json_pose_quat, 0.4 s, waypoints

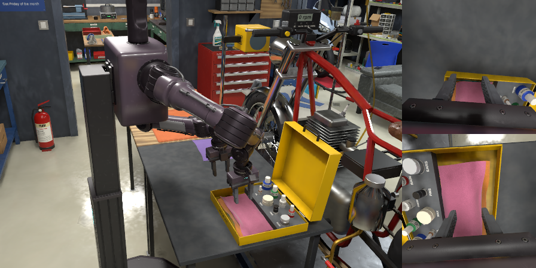R 361 -299 110, 10 1 -99, -99 2 -10, 48. L 367 -93 111, 10 1 -99, 99 -3 10, 49. Base. Camera -240 -1265 897, 36 83 -42, 92 -39 2
{"right": {"position": [0.361, -0.299, 0.110], "rotation": [0.039, -0.698, 0.715, -0.034], "gripper": 0.048}, "left": {"position": [0.367, -0.093, 0.111], "rotation": [0.034, 0.716, 0.697, 0.040], "gripper": 0.049}, "base": [0.000, 0.000, 0.000]}

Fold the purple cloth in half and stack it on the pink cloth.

{"right": {"position": [0.362, -0.292, 0.113], "rotation": [0.035, -0.698, 0.714, -0.036]}, "left": {"position": [0.367, -0.087, 0.112], "rotation": [0.037, 0.715, 0.697, 0.036]}, "base": [0.006, 0.094, 0.135]}
